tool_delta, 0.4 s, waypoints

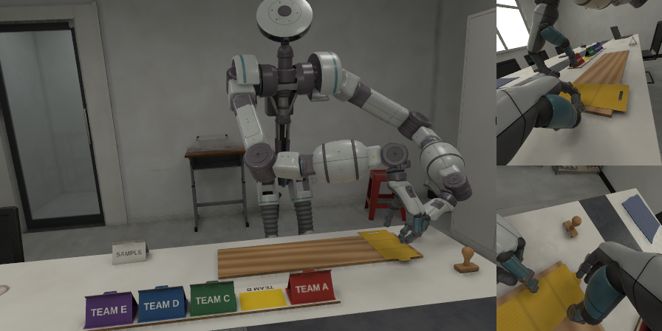R 471 469 1024, -26 93 25, 45 35 -83, 58, tips 21 19 153, 30 97 155, 5 97 155. L 583 550 1138, -41 91 8, 66 24 71, 0, tips 44 -96 117, 40 -136 149, 7 -50 80. Base. Camera 564, -1 21 98, 100 6 0

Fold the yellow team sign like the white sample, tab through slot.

R507524509495498494501t500500500i500500500m500500500 L496499508500499501500t500500500i500500500 B500500500
